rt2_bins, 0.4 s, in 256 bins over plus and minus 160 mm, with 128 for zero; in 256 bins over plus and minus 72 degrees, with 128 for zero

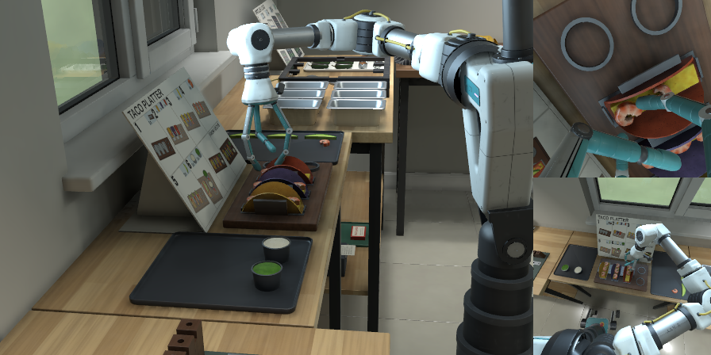R 489 -298 60, -7 16 -98, -42 89 18, 59, tips 0 53 154, 22 12 199, -27 15 200. Camera 385 1229 614, 6 -93 -36, -100 -5 -4

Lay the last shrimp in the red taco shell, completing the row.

0 125 122 146 128 129 133 168 128 128 128 128 128 128 128 128 128
